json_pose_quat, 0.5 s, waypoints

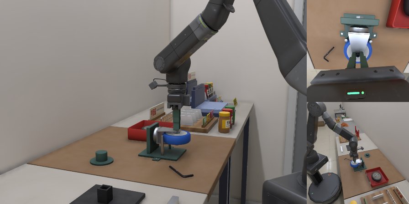R 551 147 108, 0 0 -100, 76 -65 0, 12. Base. Camera -367 689 375, 88 -43 -17, -44 -90 -1
{"arm": {"position": [0.551, 0.147, 0.108], "rotation": [0.000, 0.908, 0.419, -0.002], "gripper": 0.012}, "base": [0.000, 0.000, 0.000]}

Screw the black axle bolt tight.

{"arm": {"position": [0.551, 0.147, 0.107], "rotation": [0.001, 0.946, 0.323, -0.002], "gripper": 0.027}}
